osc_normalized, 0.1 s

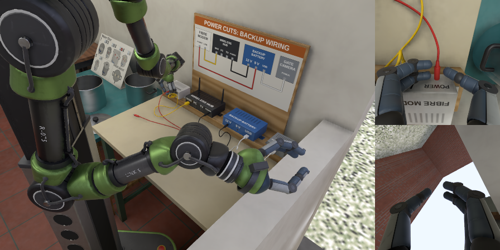R 531 -201 459, 93 35 -8, -26 81 53, 22, tips 0 -20 146, 12 19 147, -12 19 147. L 128 742 52, -5 -5 -100, -70 71 0, 20, tips 0 19 130, 12 -18 130, -12 -18 130. Base. Camera 309 -620 865, -3 79 -61, 100 5 2

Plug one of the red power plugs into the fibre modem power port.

[0.000, 0.000, 0.000, 0.000, 0.000, 0.000, 0.65, 0.000, 0.000, 0.000, 0.000, 0.000, 0.000, 0.000, 0.000, 0.000, 0.000, -0.001, 0.020, 0.000, 0.000, 0.000, 0.68, 0.000, 0.000, 0.000, 0.000, 0.000, 0.000, 0.000, 0.000, 0.000, 0.000, 0.000, 0.000]
